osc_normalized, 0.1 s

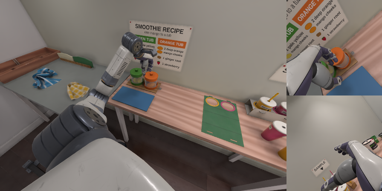R 460 -389 355, 71 70 -2, 66 -66 36, 96, tips 15 -12 123, 21 106 124, 4 106 125, -13 107 122, -28 104 102. L 508 479 225, 0 0 -100, -97 -25 0, 39, tips 15 -20 124, 24 -74 125, 6 -74 125, -10 -40 66, -21 -39 60. Base. Head 48 45. Camera 104 61 598, 47 53 -71, 74 -67 0

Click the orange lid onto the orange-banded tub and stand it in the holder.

done
